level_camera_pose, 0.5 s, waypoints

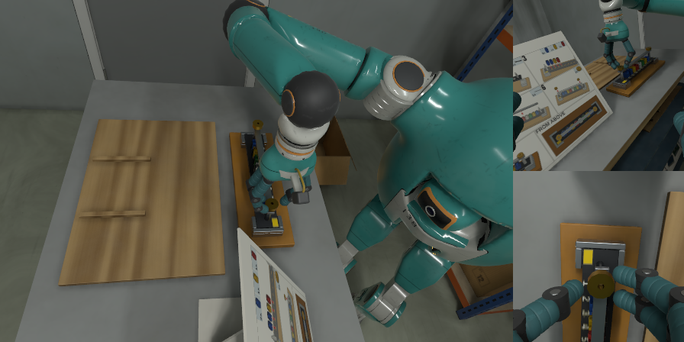R 107 485 322, -1 100 -1, -97 -1 -23, 25, tips 0 -22 146, 12 20 147, -12 20 147. L 387 370 24, -79 20 58, 61 28 74, 126, tips 0 75 145, 12 -74 147, -12 -74 147. Base. Camera 1439, 12 78 62, 99 -15 0
R527621331499600499403499477025t500500500i500500500m500500500 L597592256421520558561528574126t500500500i500500500m500500500 B500500500

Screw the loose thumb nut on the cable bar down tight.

R526622331499600500484500401025t500501500
